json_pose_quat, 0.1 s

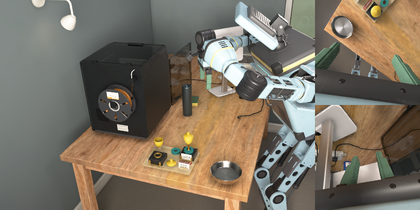R 288 -577 233, 5 -60 -80, 100 7 1, 36. L 480 95 448, 0 0 -100, 0 -100 0, 110. Base. Camera 830 1488 1082, -7 -88 -46, -99 12 -7
{"right": {"position": [0.288, -0.577, 0.233], "rotation": [0.235, 0.645, 0.694, -0.214], "gripper": 0.036}, "left": {"position": [0.480, 0.095, 0.448], "rotation": [0.000, -1.000, 0.000, -0.001], "gripper": 0.110}, "base": [0.000, 0.000, 0.000]}

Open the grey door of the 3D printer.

{"right": {"position": [0.289, -0.579, 0.233], "gripper": 0.000}}
